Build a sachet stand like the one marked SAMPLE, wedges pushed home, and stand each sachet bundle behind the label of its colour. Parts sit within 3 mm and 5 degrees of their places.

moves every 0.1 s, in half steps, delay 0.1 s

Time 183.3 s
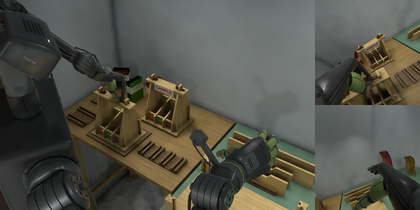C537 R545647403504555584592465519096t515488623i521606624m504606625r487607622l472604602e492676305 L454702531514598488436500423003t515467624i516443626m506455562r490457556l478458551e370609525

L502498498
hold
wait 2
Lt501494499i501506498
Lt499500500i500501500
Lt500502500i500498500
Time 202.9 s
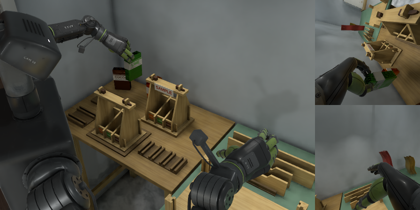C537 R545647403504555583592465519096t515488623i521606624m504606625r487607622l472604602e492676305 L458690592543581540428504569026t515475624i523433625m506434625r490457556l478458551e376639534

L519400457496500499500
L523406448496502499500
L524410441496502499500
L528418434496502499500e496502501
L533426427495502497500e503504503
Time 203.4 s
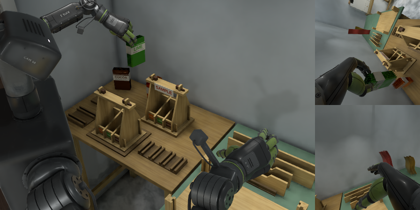C537 R545647403504555583592465519096t515488623i521606624m504606625r487607622l472604602e492677305 L464665580543583536429507570026t515475624i523433625m506434625r490457556l478458551e373636533

L537436418493502497500e507504503
L538448414494502499500
L541462409494502499500
L544476404494502499500
L544494402495502497500
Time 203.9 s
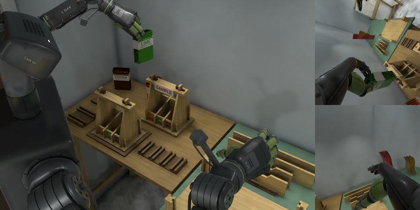C537 R545647403504555583592465519096t515488623i521606624m504606625r487607622l472604602e492677305 L474650558544584532430510570026t515475624i523433625m506434625r490457556l478458551e375637534

L542508405495502497500t500480494
L541526409494502499500
L540542413494502499500
L536556422493502497500
L532566430
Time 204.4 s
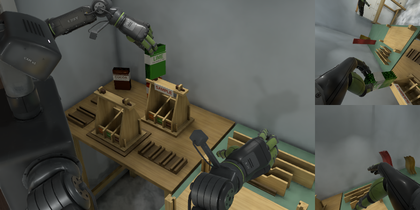C537 R545647403504555583592465519096t515488623i521606624m504606625r487607622l472604602e492677305 L486655533545585527430514570026t514475624i523433625m506434625r490457556l478458551e378639535

L525578439496502499500
L523586448496502499500
L520592459496502499500
L513596466496502499500
L509600475496502499500
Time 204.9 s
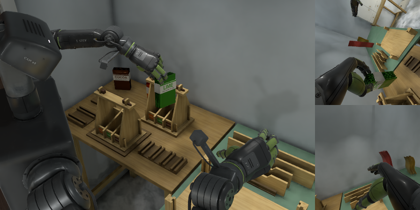C537 R545647403504555584592465519096t515488623i521606624m504606625r487607622l472604602e492677305 L493677518546586523431518571026t514475624i523433625m506434625r490457556l478458551e382642536

L505598485
L502582491498500498500
L499560494e511510502
L498532498e506504501
Le504500501
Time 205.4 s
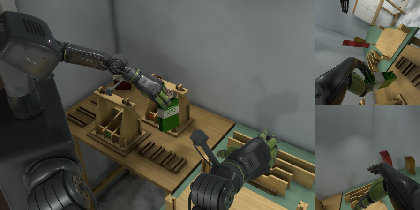C537 R545647403504555583592465519096t515488623i521606624m504606625r487607622l472604602e492676305 L495701514546587519432521570026t514475624i523433625m506434625r490457556l478458551e385647537

L498500498
L500496498
hold
Lt502480495
hold
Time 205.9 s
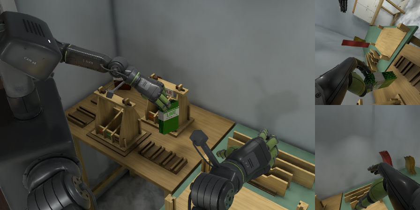C537 R545647403504555584592465519096t515488623i521606624m504606625r487607622l472604602e492677305 L495702514546586519432521570026t514475624i523433625m506434625r490457556l478458551e386647537

hold
L498498498
hold
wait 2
B498497504
B491489514
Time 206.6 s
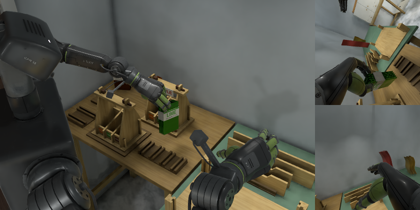C537 R545647403504555584592465519096t515488623i521606624m504606625r487607622l472604602e492677305 L495702514546586519432521570026t514475624i523433625m506434625r490457556l478458551e386647537

B482477529
L494492489 B474465542
B468458550
B466455554
B467456553
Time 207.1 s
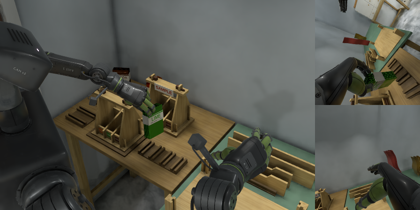C537 R540646402494555583589465530096t515488623i521606624m504606625r487607622l472604602e498676297 L477702506544586524424521562026t514475624i523433625m506434625r490457556l478458551e366647516

B472462546
B479471535
B487483521
hold
hold
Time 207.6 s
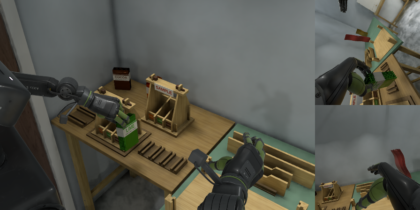C537 R535646397481554582583465542096t515488623i521606624m504606625r487607622l472604602e510677290 L457702490540586531416521550026t514475624i523433625m506434625r490457556l478458551e345647485

hold
hold
hold
hold
Lt503479495i499511497m500511496
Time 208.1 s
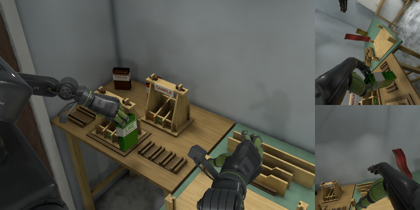C537 R535647399481555581583465543096t515488623i521606624m504606625r487607622l472604602e510677290 L457703492540587531416521550026t514475624i523433625m506434625r490457556l478458551e345647485

hold
hold
hold
L477498487502500500500
L451500474504502501500
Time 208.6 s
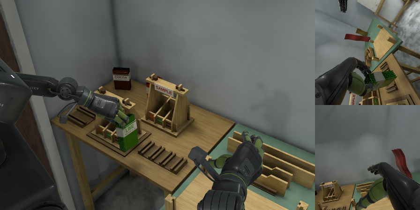C537 R535647399481555581583465543096t515488623i521606624m504606625r487607622l472604602e510677290 L457702492540586531416521550026t515475625i524433625m507435625r490457556l478458551e345647485

L427506467509504502500
L413510468511506502500
L407512486513506503500
L410514510515506505500
L432514544516506507500
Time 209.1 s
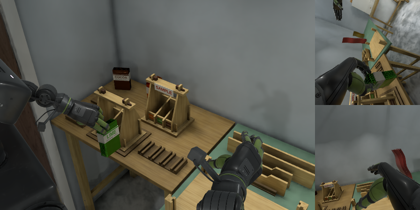C537 R534647398481555581583465543096t515488623i521606624m504606625r487607622l472604602e510677290 L438704486539584536417515554026t515475625i524433625m507435625r490457556l478458551e332635475

L457514573516508507500
L481512592515508505500
L501508596513506503500
L510506584509504504500
L512502563507502503500
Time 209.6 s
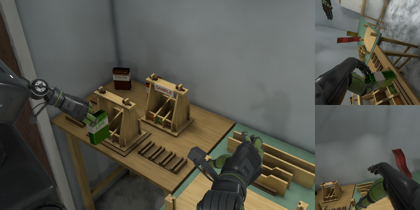C537 R534647398481555581583465543096t515488623i521606624m504606625r487607622l472604602e510677290 L428708505539580545421504561026t515475625i524433625m507435625r490457556l478458551e330636474

L508498535
L503496512
L500496500
hold
hold
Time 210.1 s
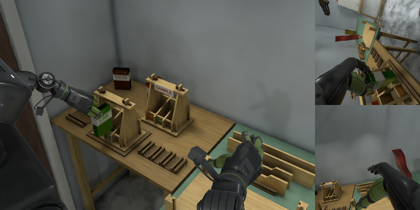C537 R534647398481555581583465543096t515488623i521606624m504606625r487607622l472604602e510677290 L430709515538580547421502561026t515475625i524433625m507435625r490457556l478458551e333639477

L500498498
L500498498502500500500
L500502498508500498500
L502506498511502495500
L507510505509500496500
L513514512505500497500
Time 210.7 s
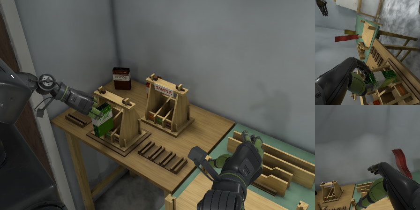C537 R535647398481555581583465543096t515488623i521606624m504606625r487607622l472604602e510677290 L430710515539577550421500562026t515475625i524433625m507435625r490457556l478458551e333639477

L516512519504500499500
L517506523504500499500
L520502524t501479494
L520498524502500498500
L520496524503500497500
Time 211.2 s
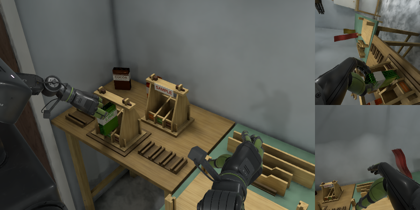C537 R535647399481555581583465543096t515488623i521606624m504606625r487607622l472604602e510677290 L435713521541575553421499562026t515475625i524433625m507435625r490457556l478458551e338642481

L519498522
L517500521503500497500
L515506519
L506516507504500499500
L497524495504500499500
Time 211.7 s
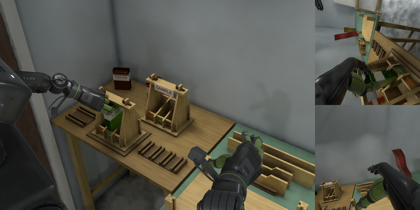C537 R535647398481555581583465543096t515488623i521606624m504606625r487607622l472604602e510677290 L440714528542573554421499562026t515475625i524433625m507435625r490457556l478458551e343646484

L494526491503500497500
L496524493503500497500
L499524496503500497500
L500522498
L498514498502500500500
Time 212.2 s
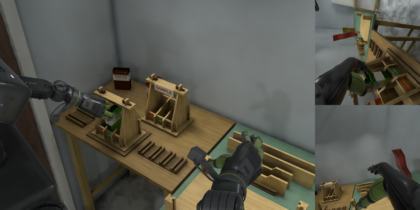C537 R534647398481555581583465543096t515488623i521606624m504606625r487607622l472604602e510677290 L440721527544570556421499562026t515475625i524433625m507435625r490457556l478458551e344648484

L497504497
hold
hold
hold
L500500498
L502504498
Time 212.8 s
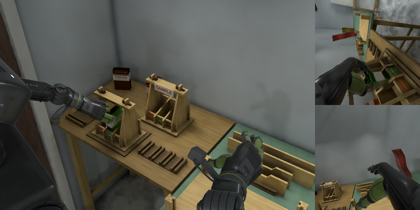C537 R535647398481555581583465543096t515488623i521606624m504606625r487607622l472604602e510677290 L440724527544570557421499562026t515475625i524433625m507435625r490457556l478458551e345649484

L501506496502500498500
L499506496
hold
L500500498
L500498498
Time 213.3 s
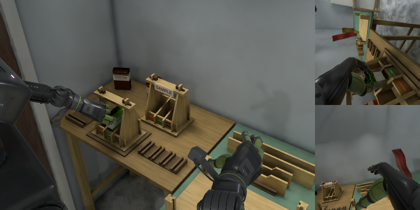C537 R535647399481555581583465543096t515488623i521606624m504606625r487607622l472604602e510677290 L440725527545569557421499562026t515475625i524433625m507435625r490457556l478458551e345650485

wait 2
Lt500489498i500505499m499505498
Lt499500500i500501500m500501500
Lt500502500i500498500m500498500
Lt500504500i500496500m500496500
Lt500504499i500493500m500492500r500501502l500501501
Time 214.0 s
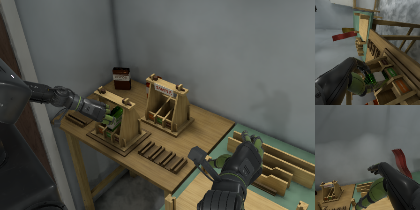C537 R535647398481555581583465543096t515488623i521606624m504606625r487607622l472604602e510677290 L440725527545569557421499562030t515478625i524433625m507434625r490457556l478458551e345650485

Lm500494500r501503503l501502505
Lt500501500i500498500r500501505l500501503
Lt500499500r500501503l501501505
Lr500499505l501501504
hold
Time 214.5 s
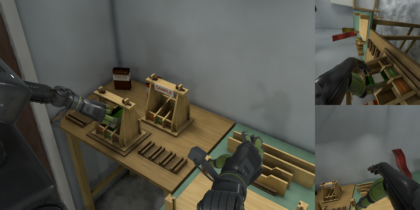C537 R535647398481555581583465543096t515488623i521606624m504606625r487607622l472604602e510677290 L440726527544569557421499562039t515481625i524427625m507427625r490459560l478460555e345650485

Ll500500502
Lr500500502l500500501
L494492493
L488480482r500501501
L482470473r500501501
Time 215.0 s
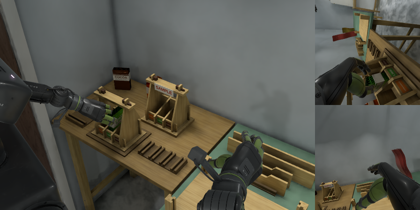C537 R535647399481555581583465543096t515488623i521606624m504606625r487607622l472604602e510677290 L439725526544569557421499562039t515480624i524427625m507427625r490459565l479461559e345650484

L479466472
L483472477
L491484488
hold
hold
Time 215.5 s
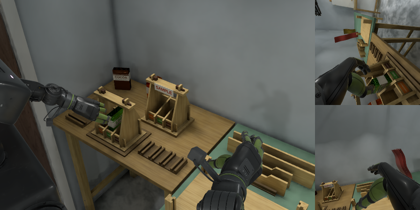C537 R534647398481555581583465543096t515488623i521606624m504606625r487607622l472604602e510677290 L435719521544569557421499562038t515480624i524427625m507427625r490460566l479461559e339644481

hold
hold
hold
L501500494
L512510479
L530526450500500498500
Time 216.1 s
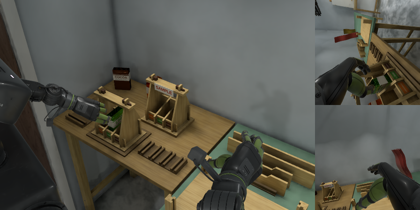C537 R535647398481555581583465543096t515488623i521606624m504606625r487607622l472604602e510677290 L436719520544569557421499562038t515480624i524427625m507427625r490460566l479461559e339644481

L543544417498500498500
L543558388494500501500
L535564369493498506500e527542510
L519562363492498510500e524548505
L498558369489498517500e518546500
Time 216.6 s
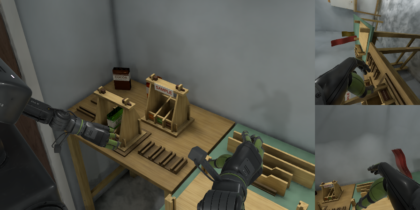C537 R535647398481555581583465543096t515488623i521606624m504606625r487607622l472604602e510677290 L446733493542572555421501561038t515480624i524427625m507427625r490460566l479461559e345652484

L491540393491500514500e514536499
L488524429494502511500e508524498
L493512467
hold
hold
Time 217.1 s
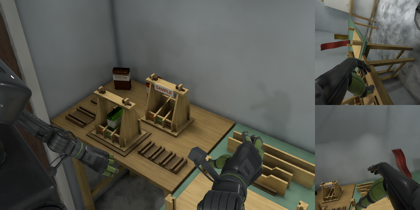C537 R535647398481555581583465543096t515488623i521606624m504606625r487607622l472604602e510677290 L444742473535579551421496561038t515480624i524427625m507427625r490460566l479461559e348660484

hold
hold
L504494499500498498500
L523484503499496496500
L555468506501492494500
L584446510502486491500e541534507
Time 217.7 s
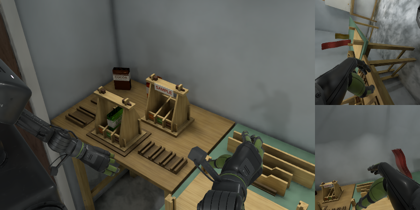C537 R535647398481555581583465543096t515488623i521606624m504606625r487607622l472604602e510677290 L446740474535579551420498560038t515480624i524427625m507427625r490460566l479461559e349661484

L604426506500484490500e553546507
L611412494495486489500e567548506
L610396480490488492500e581546507
L600386461487494497500e591544502
L584384443484504500500e596540497
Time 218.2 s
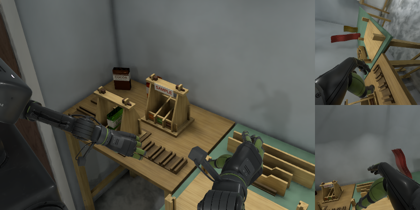C537 R535647398481555581583465543096t515488623i521606624m504606625r487607622l472604602e510676290 L473720474535578553413506549038t515480624i524427625m507427625r490460566l479461559e365672486

L563386433482512502500e595530493
L542396429485518505500e589522493
L524408431487522505500e578514491
L510426443491522504500e561508491
L501446459494516501500e543504490
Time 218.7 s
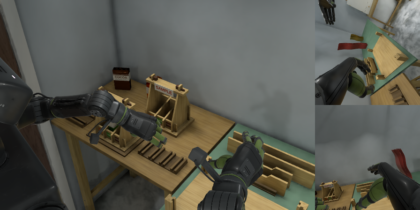C537 R535647398481555581583465543096t515488623i521606624m504606625r487607622l472604602e510677290 L489692457537585537419511558038t515480624i524427625m507427625r490460566l479461559e389679485

L499470478496510501500e523502495
hold
hold
L496498501
hold
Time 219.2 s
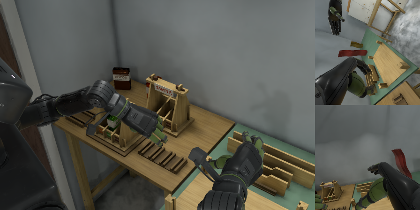C537 R535647398481555581583465543096t515488623i521606624m504606625r487607622l472604602e510676290 L489685451539587531424512564038t515480624i524427625m507427625r490460566l479461559e395680484

hold
hold
L496500501
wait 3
B502503500
B506511500
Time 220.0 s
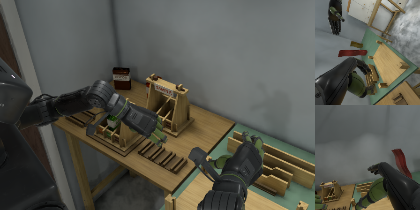C537 R535647398481555582583465543096t515488623i521606624m504606625r487607622l472604602e510676290 L489685451539587531424512564038t515480624i524427625m507427625r490460566l479461559e395680484

B511522499
B516532499
B520541499
B524548499
B527553499
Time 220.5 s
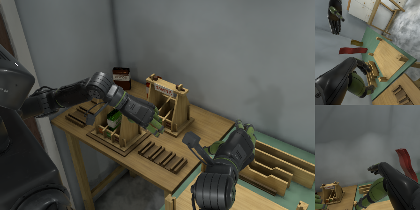C537 R532647412481555582584465542096t515488623i521606624m504606625r487607622l472604602e507677305 L486685465539587531424511564038t515480624i524427625m507427625r490460566l479461559e391680498

B529557499
B529559499
B529558499
B528555499
B526552499
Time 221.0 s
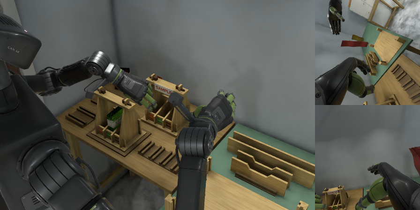C537 R526647446482555582584465542096t515488623i521606624m504606625r487607622l472604602e500677337 L480685499539587531424512564038t515480624i524427625m507427625r490460566l479461559e386680532

B523546499
B519538499
B515529499
B510519500
B504509500
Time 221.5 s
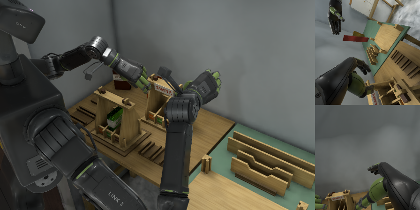C537 R520647471482555582584465542096t515488623i521606624m504606625r487607622l472604602e494676362 L476685524540587530425512565038t515480624i524427625m507427625r490460566l479461559e382680557

hold
hold
hold
hold
hold
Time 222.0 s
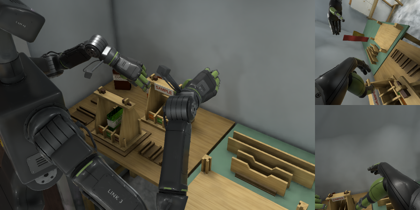C537 R520647472482555582584465542096t515488623i521606624m504606625r487607622l472604602e494676364 L475685525540587531425512565038t515480624i524427625m507427625r490460566l479461559e381680560

hold
hold
hold
hold
hold
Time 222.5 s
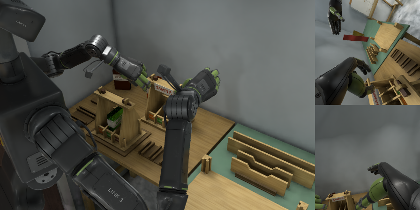C537 R520647473482555582584465542096t515488623i521606624m504606625r487607622l472604602e494676364 L475685526540587530425512565038t515480624i524427625m507427625r490460566l479461559e381680560

L499498506500498500500
L508496525498488498500
L518494551493474497500
L524494583487460497500e505506495
L527492613485448497500e507510492
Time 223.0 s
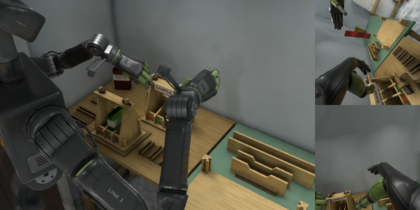C537 R520647473482555582584465542096t515488623i521606624m504606625r487607622l472604602e494676364 L478685531537587532419513557038t515480624i524427625m507427625r490460566l479461559e381680560

L522496638481436496500e508510492
L513502661476424495500e507510492
L497512679474416493500e507512492
L476524686472412492500e507512492
L453538685472408492500e506514490
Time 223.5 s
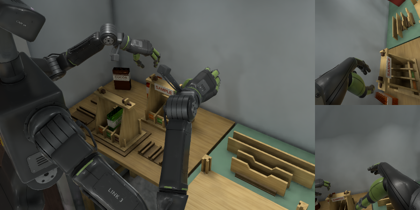C537 R520647473482555582584465542096t515488623i521606624m504606625r487607622l472604602e494676364 L482686571519593531403522495038t515480624i524427625m507427625r490460566l479461559e383682558

L432552675472408494500e508512490
L418564655472410496500e508512488
L408572631475416497500e508512490
L406576605479424498500e506512490
L409574581482434500500e506512490
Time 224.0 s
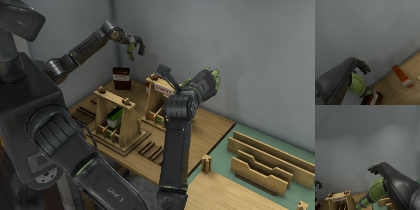C537 R520647473482555582584465542096t515488623i521606624m504606625r487607622l472604602e494676364 L464702614504599513440513421038t515480624i524427625m507427625r490460566l479461559e385685555

L420566557486446501500e505508493
L436554537490458502500e505506495
L454538523493472504500e505504495
L475518510497484503500
L490504502
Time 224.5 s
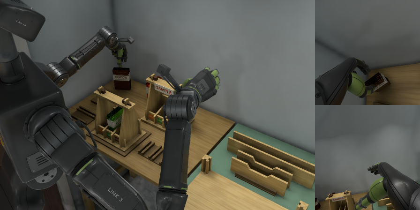C537 R520647473482555582584465542096t515488623i521606624m504606625r487607622l472604602e494676364 L445719628500600500481500402038t515480624i524427625m507427625r490460566l479461559e386687554

hold
hold
hold
hold
L498510500t500502500i500497500m500497500
L497522503
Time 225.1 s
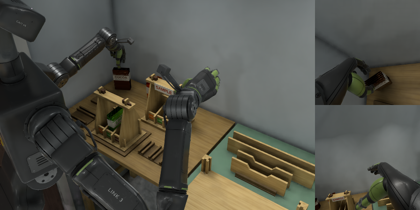C537 R520647473482555582584465542096t515488623i521606624m504606625r487607622l472604602e494676364 L444720629499600500484499401038t515480624i524427625m507427625r490460566l479461559e386688553

L497530503
L498530500
L500530498
L498526498
L498514498
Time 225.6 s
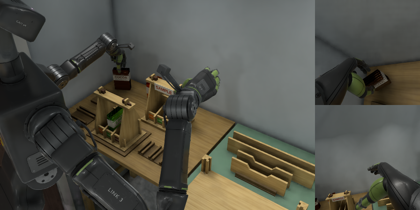C537 R520647473482555582584465542096t515488623i521606624m504606625r487607622l472604602e494676364 L443727629499600499484499401043t515482624i524424626m507424625r490460566l479461559e386689552

L500504498
hold
hold
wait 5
Lt500494500i500505500m500505500
hold
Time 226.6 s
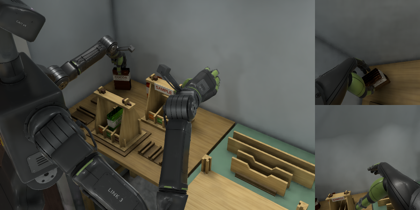C537 R520647473482555582584465542096t515488623i521606624m504606625r487607622l472604602e494676364 L443730629499600500484499401043t515482624i524424626m507424625r490460566l479461559e386690552

Li500506500m500505500
Lt500495500i500506500m500505500
Li500506500m500505500
Lt500501500i499501500m500505500
Lt501495499i499503499m500502499
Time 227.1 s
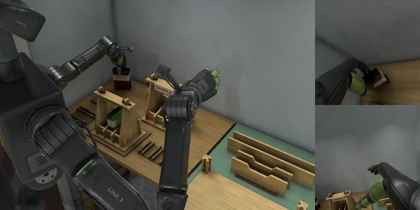C537 R520647473482555582584465542096t515488623i521606624m504606625r487607622l472604602e494676364 L443730629499600500484499401030t515476625i524431626m507431626r490460566l479461559e386690552

Lt502485496i499506498m500504498r500500498l500500498
Lt502477494i499510498m499507497r500500497
Lt502477493i499511497m499509496l501500497
Lt502478494i499512497m499510497r500500497
Lr500500497l501499498
